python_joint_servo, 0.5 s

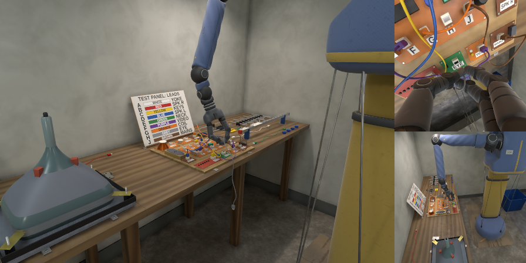R joints 47 98 -117 106 -33 11 -69, 101 -673 814, -20 34 -92, -90 31 31, 0, tips 0 -11 175, 15 17 179, -15 -1 173. Torso joints 922. Base. Camera 960 194 1232, -59 -75 -29, -78 62 0
arm.servo_j([0.818, 1.714, -2.038, 1.842, -0.570, 0.185, -1.206])
arm.gripper.move(0.000)
arm.move_thumb(0.000, -0.011, 0.175)
arm.move_index(0.015, 0.017, 0.179)
arm.move_middle(-0.015, -0.001, 0.173)
torso.move(0.922)
base.move(0.000, 0.000, 0.000)

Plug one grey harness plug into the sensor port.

arm.servo_j([0.793, 1.663, -2.070, 1.803, -0.494, 0.185, -1.177])
arm.move_thumb(0.000, 0.013, 0.162)
arm.move_index(0.015, -0.009, 0.168)
arm.move_middle(-0.015, -0.010, 0.168)
base.move(0.000, 0.000, -0.001)
